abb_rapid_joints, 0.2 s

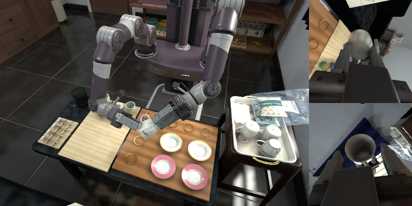R joints 6 53 19 78 -83 -86 155, 566 -18 246, 24 97 0, -56 14 -81, 85. L joints 1 11 37 99 109 45 -55, 542 52 274, 59 -65 -47, 31 -35 88, 41. Torso joints 368. Base. Camera 937 179 822, -64 -23 -73, -33 94 -1
T_ROB_R: MoveAbsJ [5.8,52.8,19.5,77.7,-83.1,-85.9,155.1], vmax, fine, tool0;
T_ROB_R: g_MoveTo 85.0;
T_ROB_L: MoveAbsJ [1.4,11.2,37.2,98.8,109.3,45.0,-55.5], vmax, fine, tool0;
T_ROB_L: g_MoveTo 41.5;
Set_torso [368.1];
Set_base [0.0,0.0,0.0];

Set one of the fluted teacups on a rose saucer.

T_ROB_R: MoveAbsJ [3.8,53.3,19.2,77.2,-81.3,-84.8,155.3], vmax, fine, tool0;
T_ROB_L: MoveAbsJ [1.4,11.2,37.3,98.8,109.4,45.1,-55.6], vmax, fine, tool0;
T_ROB_L: g_MoveTo 30.1;
Set_base [0.0,0.1,0.0];
